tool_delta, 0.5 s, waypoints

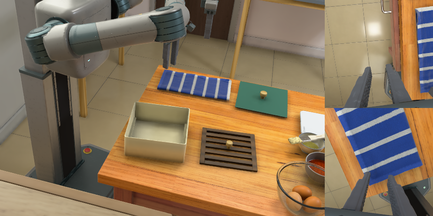R 88 846 1480, 0 100 0, -68 0 -73, 38. L 254 765 1624, 1 100 -1, -20 -1 -98, 32. Base. Camera 917, 4 59 81, 100 -7 0

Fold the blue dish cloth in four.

R507511503500500540503 L440422488501499500500 B500500500
